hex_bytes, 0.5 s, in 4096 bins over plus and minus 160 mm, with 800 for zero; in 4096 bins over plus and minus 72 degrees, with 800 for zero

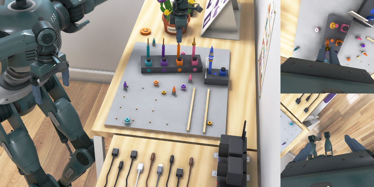R -288 878 1211, 0 100 0, -60 0 -80, 110. L 162 1025 1802, 0 100 1, 3 1 -100, 15. Base. Camera 1967, 0 59 81, 100 1 0

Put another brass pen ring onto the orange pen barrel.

8008008008008008000008068068E3800800800FFF800800800
